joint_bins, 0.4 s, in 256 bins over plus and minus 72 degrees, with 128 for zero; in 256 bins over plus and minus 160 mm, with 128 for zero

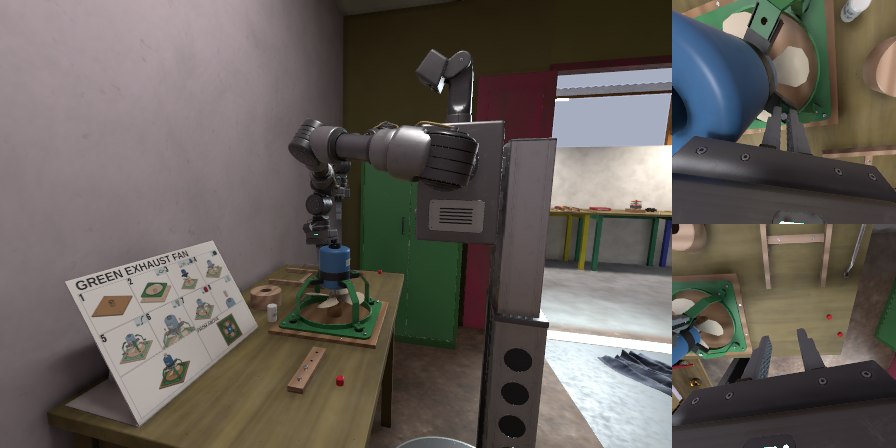R joints 122 39 -122 112 -71 19 -37, 495 -300 302, 0 0 -100, 27 -96 0, 36. L joints 102 -16 -121 80 -63 25 75, 460 -47 162, -12 10 -99, 92 -35 -15, 9. Torso joints 790. Base. Camera 51 950 459, 34 -93 -14, -94 -34 0

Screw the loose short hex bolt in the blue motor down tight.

128 128 128 128 128 128 128 84 129 128 127 129 129 128 46 19 127 128 128 128
